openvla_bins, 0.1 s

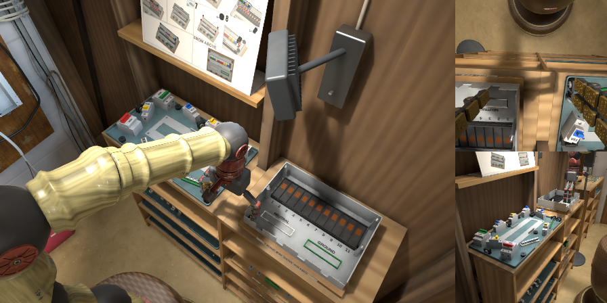R 8 150 893, 2 62 79, -83 -42 35, 132. Base. Camera 919, -1 -61 -79

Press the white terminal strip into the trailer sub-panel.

128 128 128 128 128 128 255 127 142 128
